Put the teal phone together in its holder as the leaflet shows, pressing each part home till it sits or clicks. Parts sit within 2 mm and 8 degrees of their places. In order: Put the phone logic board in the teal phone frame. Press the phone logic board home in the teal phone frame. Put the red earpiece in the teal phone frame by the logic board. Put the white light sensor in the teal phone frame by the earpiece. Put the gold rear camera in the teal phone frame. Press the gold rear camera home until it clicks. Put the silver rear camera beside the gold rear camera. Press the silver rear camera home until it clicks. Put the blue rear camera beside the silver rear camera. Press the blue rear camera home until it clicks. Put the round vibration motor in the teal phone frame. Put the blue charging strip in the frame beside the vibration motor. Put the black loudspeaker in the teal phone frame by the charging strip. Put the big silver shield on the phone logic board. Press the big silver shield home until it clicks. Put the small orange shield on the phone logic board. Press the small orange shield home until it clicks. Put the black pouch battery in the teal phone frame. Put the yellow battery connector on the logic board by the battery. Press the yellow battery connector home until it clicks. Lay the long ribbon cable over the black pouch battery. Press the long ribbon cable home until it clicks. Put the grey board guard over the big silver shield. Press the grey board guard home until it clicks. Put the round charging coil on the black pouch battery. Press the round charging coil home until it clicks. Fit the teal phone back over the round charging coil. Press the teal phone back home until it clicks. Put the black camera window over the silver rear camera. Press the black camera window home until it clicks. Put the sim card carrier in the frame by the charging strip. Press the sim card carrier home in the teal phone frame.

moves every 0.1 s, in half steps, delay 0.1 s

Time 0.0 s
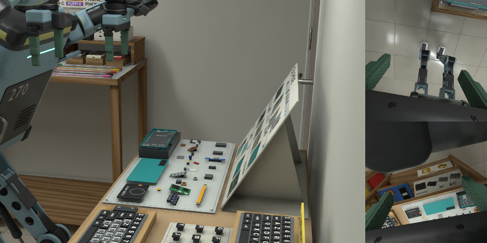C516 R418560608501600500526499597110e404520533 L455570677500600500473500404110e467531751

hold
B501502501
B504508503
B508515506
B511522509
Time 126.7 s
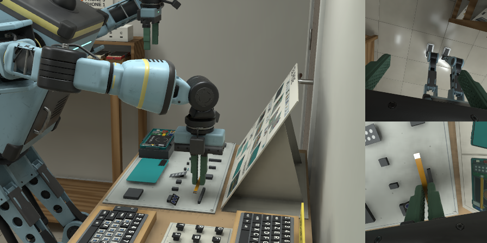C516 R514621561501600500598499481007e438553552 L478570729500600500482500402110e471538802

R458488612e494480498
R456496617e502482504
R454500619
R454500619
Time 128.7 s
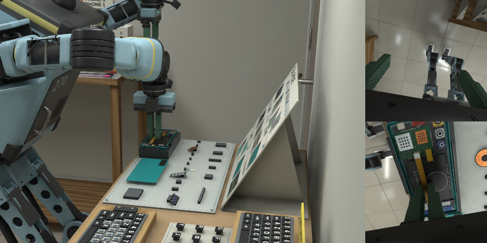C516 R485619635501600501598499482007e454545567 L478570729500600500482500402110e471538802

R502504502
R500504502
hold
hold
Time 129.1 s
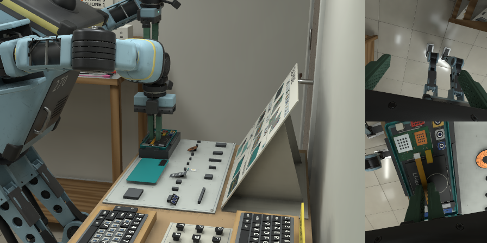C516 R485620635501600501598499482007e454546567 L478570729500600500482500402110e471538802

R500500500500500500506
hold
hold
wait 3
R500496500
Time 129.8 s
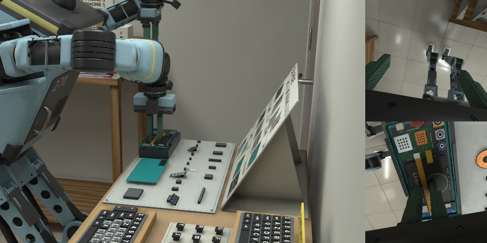C516 R485620635501600501598499482013e454546567 L478570729500600500482500402110e471538802

R500494500
R500494502500508500500
R500498504500520500540
R502500508498538500540
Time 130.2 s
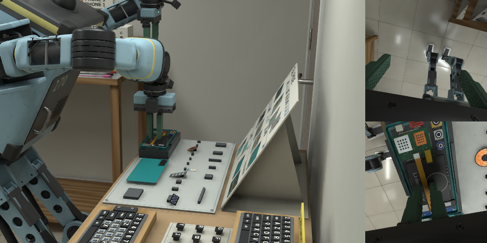C516 R485619635501600501597499477013e454546567 L478570729500600500482500402110e471538802

R503500512498554500540
R503500516500568498535e511490515
R503500516500576498500e511488517
R505500518500582498500e513492519
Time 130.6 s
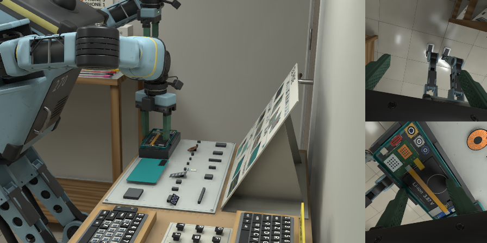C516 R486619638501600500578499438069e456545570 L478570729500600500482500402110e471538802

R503502520498586500500e513494519
R503502518498584500500e513492519
R503500518500580500500
R503500516500572498500
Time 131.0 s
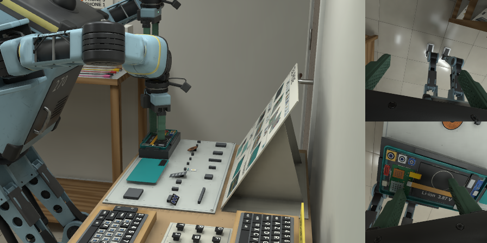C516 R487620642501600498525498403069e459543574 L478570729500600501482501402110e471538802

R503500514498560500500
R503500510498544500500
R500500506500528500500
R500500502500514500500
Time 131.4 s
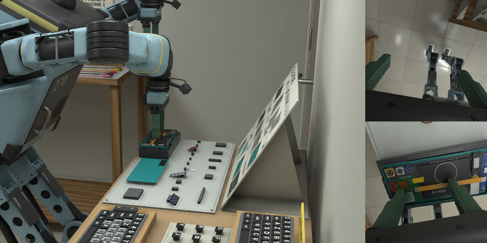C516 R487620645500600498487498401069e461543578 L478570729500600500482500402110e471538802

R500502500
R500510500
R500520500
R500520500
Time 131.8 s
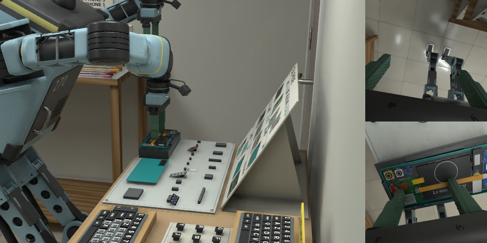C516 R487620645500600498481498402069e461543578 L478570729500600500482500402110e471538802

R500526500
hold
hold
R500514500
R500502496
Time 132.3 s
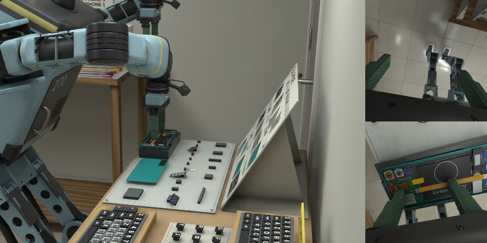C516 R487621645501600498481498402070e461544578 L477570729500600500482501402110e471538802

R503490484500498498500e489488491
R508480464498498496500e479482475
R514482431498500492500e461488452
R521492405499500488461e444496433
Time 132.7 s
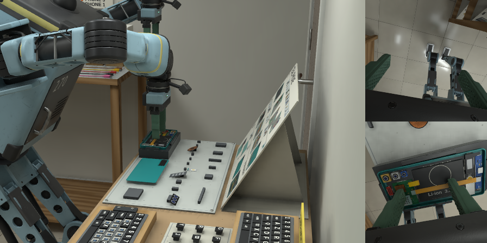C516 R488618641502600497481498402069e459542575 L478570729500600500482500402110e471538802

R524498393499498486500
R524500391499498486500
R524502391499498486500
R524500393497498486500
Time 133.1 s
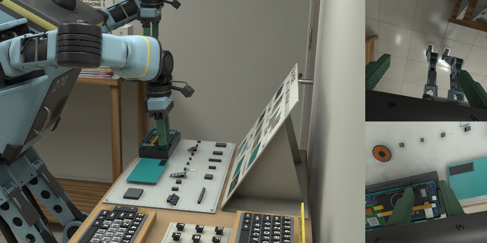C516 R493617619512599497482499402034e445543559 L478570729500600500482500402110e471538802

R522502395497500486500e435512455
R521506403497500488500e444512465
R520510419499500490500e457516474
R515514439500500492500e467514482
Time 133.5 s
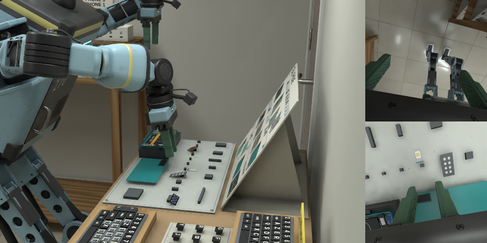C516 R498618596522598496483500401030e431546549 L478570729500600500482500402110e471538802

R508514462
R503512482
R502506494500500498500
hold
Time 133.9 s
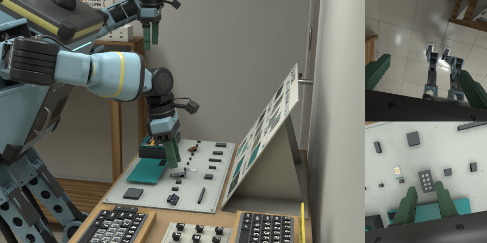C516 R501621586525597496483501401030e426548546 L478570729500600500482500402110e471538802

R500500500
hold
R500502500
R502510500
R504518500
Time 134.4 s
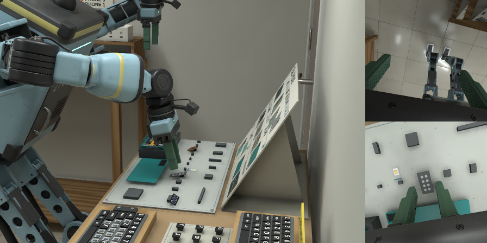C516 R501621586526596496483501401030e426549546 L478570729500600500482500402110e471538802

R506520500
R506520500
R504516500
R502512500
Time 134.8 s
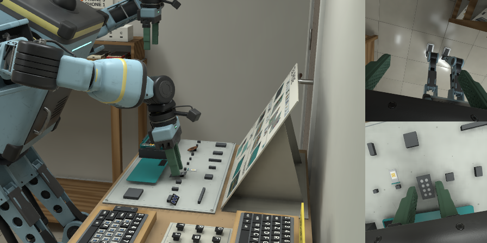C516 R502626586526597496483501401030e427550546 L478570729500600500482500402110e471538802

R502508500
hold
hold
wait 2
R500500500500500500486
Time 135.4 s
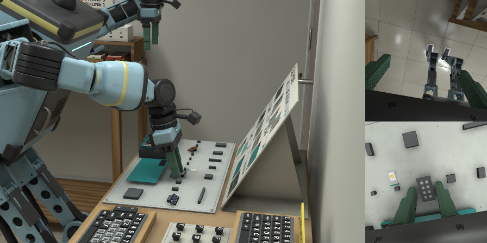C516 R502627586526596496483501401030e428551547 L478570729500600500482500402110e471538802

hold
hold
hold
hold
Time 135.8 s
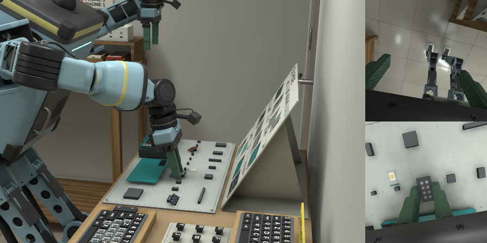C516 R502627586526596496483501401021e428551547 L478570729500600500482500402110e471538802

hold
R500490502
R498478506
R495466524500500502500
R491462549500500506500
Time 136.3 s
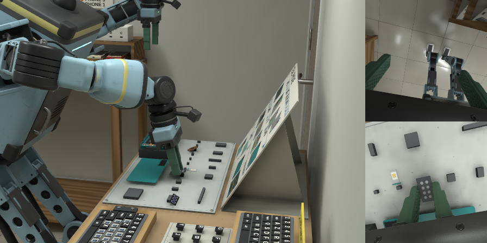C516 R502625586526596496483501401021e428550547 L478570729500600500482500402110e471538802

R486468579501500510500e539468526
R480478603503500512500
R476488615503500512500
R477496619503500514500
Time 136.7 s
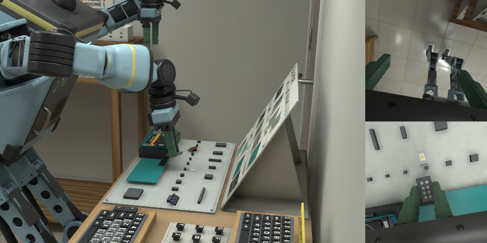C516 R499618603520598497483501402021e436545552 L478570729500600501482501402110e471538802

R477500619503500514500e576482568
R477500619503500514500
R476500617503500512500
R476502607503500512500
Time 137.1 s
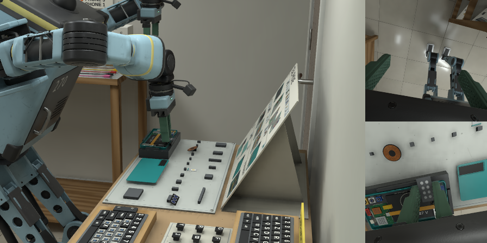C516 R493617629510599498483500402021e452541566 L478570729500600501482501402110e471538802

R481502589503500510500
R486504571502500508500
R491506547
R495504526502500502500
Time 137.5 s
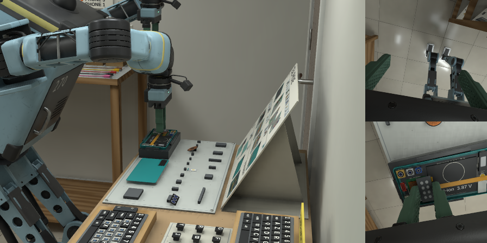C516 R489618649502600499482500402021e462542581 L478570729500600501482501402110e471538802

R499502510502500502500
hold
hold
R500504500
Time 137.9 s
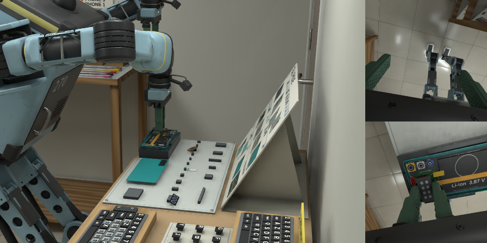C516 R488619653501600500482500402021e464543583 L478570729500600501482501402110e471538802

R502508500500502500500e500496502
R502508500
hold
R500502500
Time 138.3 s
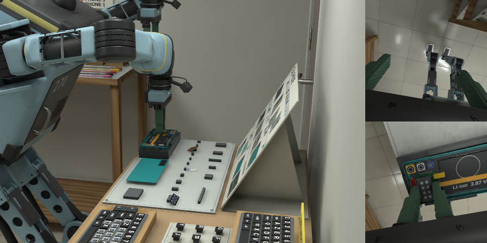C516 R489620653501600500481500402021e464543584 L478570729500600500482500402110e471538802

R500502500
hold
R500500500500500500510
R500500500500500500505
hold
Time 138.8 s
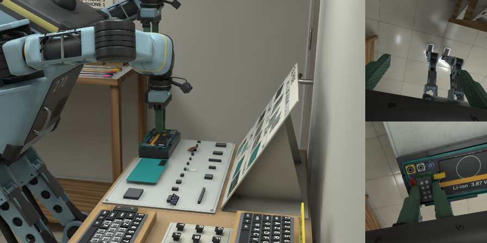C516 R489620653501600500481500402021e464543584 L478570729500600500482500402110e471538802

hold
R500500500
hold
hold
R500498500
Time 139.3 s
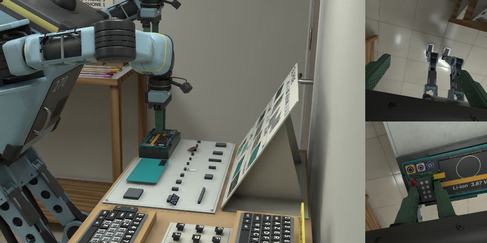C516 R489620653501600500481500402026e464543584 L478570729500600500482500402110e471538802

R500494500
hold
R500500500500502500500
R500502500500502500474
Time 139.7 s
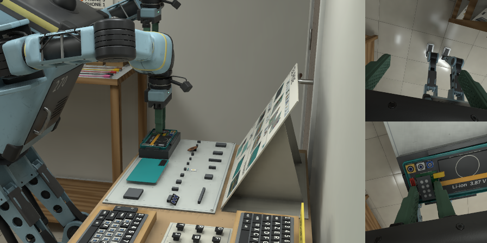C516 R488619653501600500481500402026e464543584 L478570729500600500482500402110e471538802

hold
hold
hold
hold
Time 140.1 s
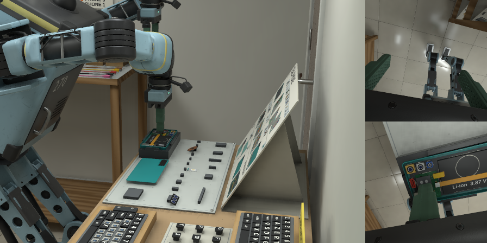C516 R489620653501600500481500402000e464543584 L478570729500600500482500402110e471538802

R500508500
R500514500
R500514500
R500516500
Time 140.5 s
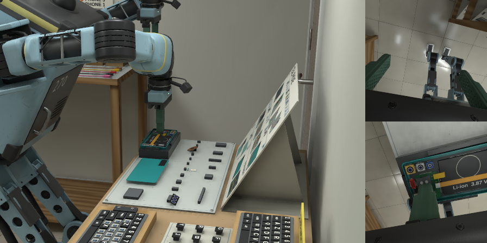C516 R489620653501600500481501402000e464543584 L478570729500600500482500402110e471538802

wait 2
R500504500
R504492496500498498500
R525484479497496488500
R548482459493494478540
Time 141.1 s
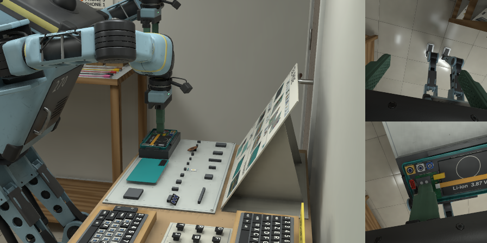C516 R489620653501600500481500402000e464543583 L478570729500600500482500402110e471538802

R569490444490492468540
R581498435490490462537e478488469
R571506442492492466500
R556510455495494474500
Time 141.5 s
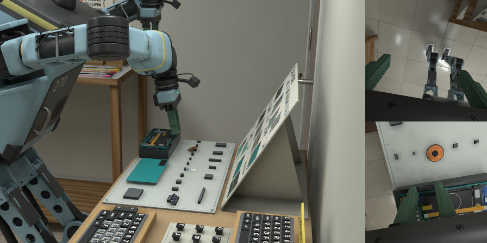C516 R503618641523597495487498401035e460540578 L478570729500600500482500402110e471538802

R533516474497496484500
R515514489500498492500
R504510496
hold
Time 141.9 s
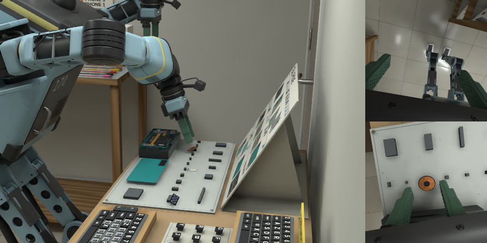C516 R511620635536593494490497401043e459542575 L478570729500600500482500402110e471538802

hold
hold
R500504502502506498497
R500508502504510498500
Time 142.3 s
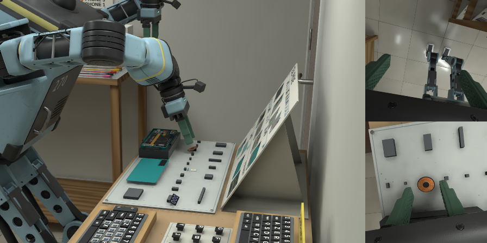C516 R511621635537593494489497401043e459543575 L478570729500600500482500402110e471538802

R500512500504510500500
R504514500502508500500
R506518500
R506520500500502500500
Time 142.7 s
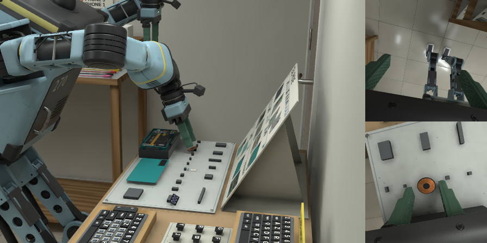C516 R512624635537593493482500402040e459545575 L478570729500600500482500402110e471538802

R506514498
R504510498
R502506500
R500504500
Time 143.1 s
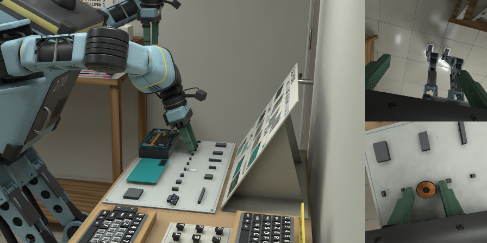C516 R513627634537593493482500402040e460547575 L478570729500600500482500402110e471538802

hold
R500500500
hold
R500500500500500500486
hold
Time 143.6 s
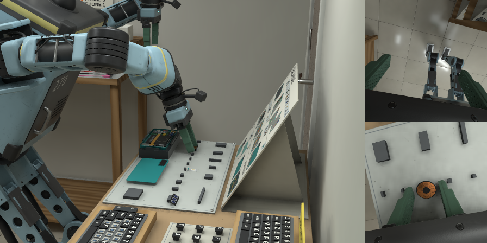C516 R513627634537593493482500402040e460547575 L478570729500600500482500402110e471538802

hold
hold
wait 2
R500492500e498486500
R498480500500500502500
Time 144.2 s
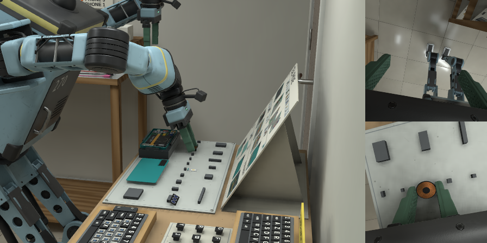C516 R513627634537593493482500402030e460547575 L478570729500600500482500402110e471538802

R488466501500500506500
R474458501503500512500
R446466503506500528500
R420480502508500540500
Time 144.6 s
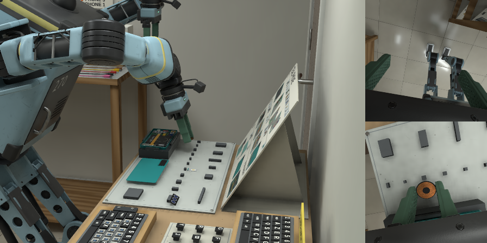C516 R510620635532594494482500402030e458542574 L478570729500600500482500402110e471538802

R420492502508502538500
R434502504506502532500e494500492
R456508502503500522500
R478508501503500512500
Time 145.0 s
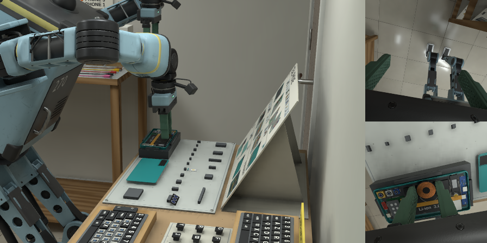C516 R493618635505600499481500402030e456541571 L478570729500600500482500402110e471538802

R490504501502500506500
hold
hold
hold
R502504500
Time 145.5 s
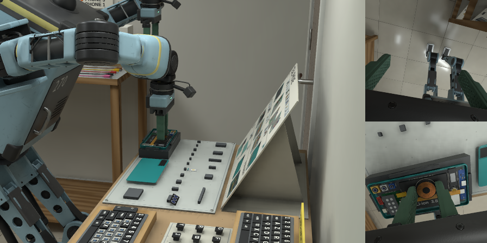C516 R491619635501600500481500402030e456542570 L478570729500600500482500402110e471538802

R502508500
R500508502
R500504502
R500502500
